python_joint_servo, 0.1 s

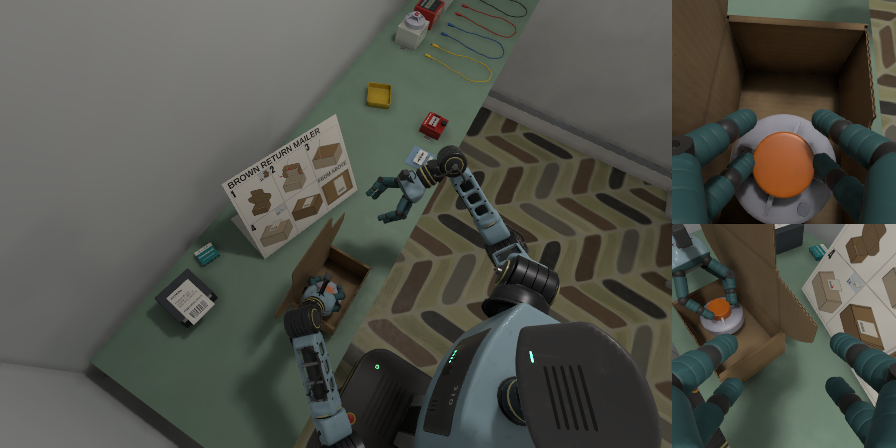R joints -7 40 35 118 -91 91 -133, 431 -336 261, 49 62 -61, 79 -61 0, 63, tips 19 -40 131, 19 40 131, -19 40 131, -19 -40 131. L joints 22 0 -36 93 43 -81 47, 441 -103 105, 5 -65 -76, -100 -8 1, 37, tips 19 27 131, 19 -27 131, -19 -29 131, -19 29 131. Torso joints 806. Base. Camera 331 176 1094, 18 -42 -89, -85 -52 8
right.servo_j([-0.126, 0.693, 0.610, 2.065, -1.584, 1.595, -2.330])
right.gripper.move(0.063)
right.move_thumb(0.019, -0.040, 0.131)
right.move_index(0.019, 0.040, 0.131)
right.move_middle(-0.019, 0.040, 0.131)
right.move_ring(-0.019, -0.040, 0.131)
left.servo_j([0.392, 0.007, -0.632, 1.629, 0.745, -1.421, 0.827])
left.gripper.move(0.037)
left.move_thumb(0.019, 0.027, 0.131)
left.move_index(0.019, -0.027, 0.131)
left.move_middle(-0.019, -0.029, 0.131)
left.move_ring(-0.019, 0.029, 0.131)
torso.move(0.806)
base.move(0.000, 0.000, 0.000)

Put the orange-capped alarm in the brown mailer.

right.gripper.move(0.064)
right.move_ring(-0.019, -0.039, 0.131)
left.servo_j([0.364, 0.011, -0.643, 1.557, 0.739, -1.342, 0.767])
left.gripper.move(0.038)
left.move_middle(-0.019, -0.008, 0.125)
left.move_ring(-0.019, 0.008, 0.125)
